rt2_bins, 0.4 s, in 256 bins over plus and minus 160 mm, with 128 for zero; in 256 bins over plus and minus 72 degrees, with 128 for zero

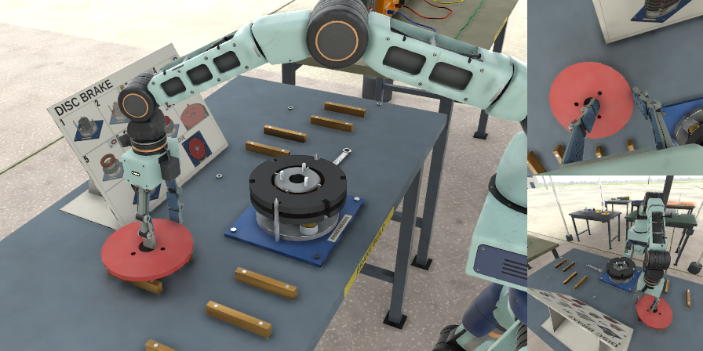R 661 216 67, 0 -1 -100, 0 -100 1, 72. Base. Camera 39 918 758, 41 -74 -53, -88 -47 -3

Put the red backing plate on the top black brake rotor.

0 128 128 136 128 128 128 139 128 128 128
